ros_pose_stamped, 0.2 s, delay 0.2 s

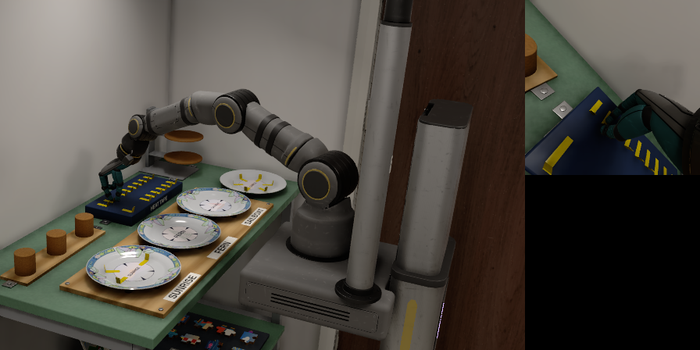R 657 -132 34, -14 0 -99, 99 0 -14, 1, tips 12 30 105, 13 50 106, 5 37 62. Base. Camera -238 1326 731, 30 -89 -34, -94 -34 8
pose: {position: {x: 0.6571, y: -0.1322, z: 0.0337}, orientation: {x: -0.707, y: -0.704, z: 0.050, w: 0.051}}
gripper: {position: 0.0008}
thumb: {thumb_x: 0.0125, thumb_y: 0.0298, thumb_z: 0.1051}
index: {index_x: 0.0130, index_y: 0.0496, index_z: 0.1061}
middle: {middle_x: 0.0053, middle_y: 0.0368, middle_z: 0.0621}
base: {forward: 0.0000, left: 0.0000, turn_left: 0.000}

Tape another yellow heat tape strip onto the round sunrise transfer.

pose: {position: {x: 0.6572, y: -0.1320, z: 0.0393}, orientation: {x: -0.707, y: -0.703, z: 0.050, w: 0.051}}
gripper: {position: 0.0000}
thumb: {thumb_x: 0.0135, thumb_y: 0.0383, thumb_z: 0.1030}
index: {index_x: 0.0146, index_y: 0.0397, index_z: 0.1041}
middle: {middle_x: 0.0053, middle_y: 0.0368, middle_z: 0.0601}
base: {forward: -0.0001, left: 0.0000, turn_left: 0.000}
